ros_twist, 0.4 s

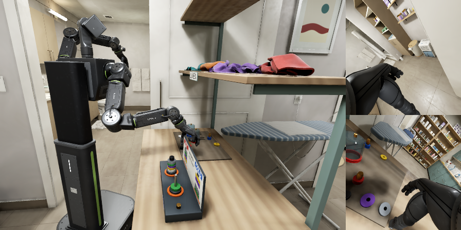R 41 -638 100, 0 0 -100, 32 -95 0, 66, tips 13 0 105, 20 78 105, 6 78 106, -8 33 56, -18 33 50. L 473 32 493, 0 0 -100, -100 0 0, 81, tips 13 10 103, 18 -89 104, 3 -90 105, -11 -90 102, -24 -88 86. Base. Camera -781 -802 493, 92 29 -27, 31 -95 2

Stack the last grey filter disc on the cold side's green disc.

right_twist: {linear: {x: 0.006, y: 0.001, z: -0.070}, angular: {x: 0.00, y: 0.00, z: 0.00}}
right_gripper: {position: 0.066}
right_thumb: {thumb_x: 0.000, thumb_y: 0.000, thumb_z: 0.000}
right_index: {index_x: 0.000, index_y: 0.000, index_z: 0.000}
right_middle: {middle_x: 0.000, middle_y: 0.000, middle_z: 0.000}
right_ring: {ring_x: 0.000, ring_y: 0.000, ring_z: 0.000}
right_little: {little_x: 0.000, little_y: 0.000, little_z: 0.000}
left_twist: {linear: {x: 0.001, y: 0.000, z: 0.000}, angular: {x: 0.00, y: 0.00, z: 0.00}}
left_gripper: {position: 0.081}
left_thumb: {thumb_x: 0.000, thumb_y: 0.000, thumb_z: 0.000}
left_index: {index_x: 0.000, index_y: 0.000, index_z: 0.000}
left_middle: {middle_x: 0.000, middle_y: 0.000, middle_z: 0.000}
left_ring: {ring_x: 0.000, ring_y: 0.000, ring_z: 0.000}
left_little: {little_x: 0.000, little_y: 0.000, little_z: 0.000}
cmd_vel: {linear: {x: 0.000, y: 0.000}, angular: {z: 0.000}}
